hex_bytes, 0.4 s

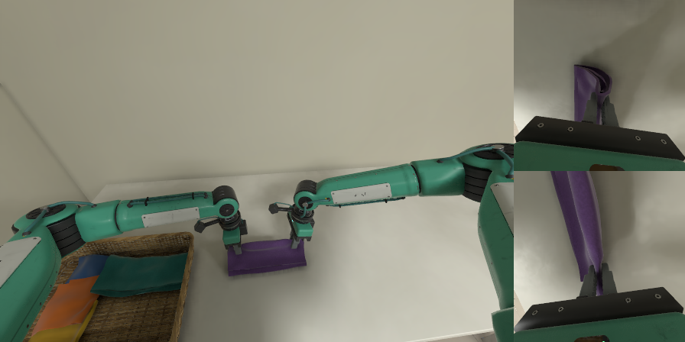R 127 585 374, -10 99 -11, -11 10 99, 11. L -64 585 352, 13 99 -10, -9 11 99, 9. Base. Head -5 36. Camera 645, 0 59 81, 100 0 0

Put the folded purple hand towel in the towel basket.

90B6DE4D57E37EF80EF3D8546E34AD7F4804808F56800800800800800
